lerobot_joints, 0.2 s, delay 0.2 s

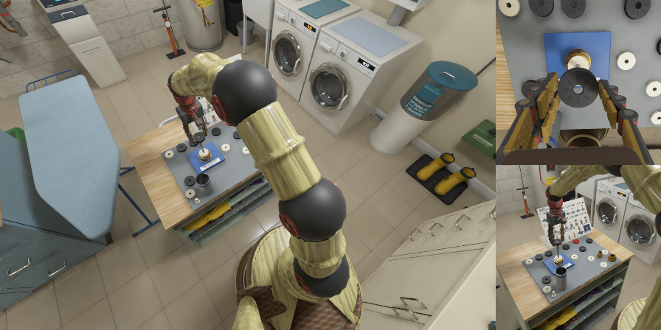R joints -26 28 22 75 0 54 1, 638 295 1011, 1 1 -100, 42 -91 0, 52. Torso joints 258. Camera 44 183 1732, 48 -10 -87, -19 -98 0
{"j1.pos": -25.8, "j2.pos": 28.2, "j3.pos": 22.1, "j4.pos": 74.9, "j5.pos": 0.1, "j6.pos": 53.8, "j7.pos": 1.1, "grip.pos": 39, "t1.pos": 258.2}

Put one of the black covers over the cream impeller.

{"j1.pos": -25.7, "j2.pos": 28.9, "j3.pos": 22.7, "j4.pos": 74.9, "j5.pos": 0.1, "j6.pos": 52.5, "j7.pos": 1.0, "grip.pos": 33, "t1.pos": 258.2}
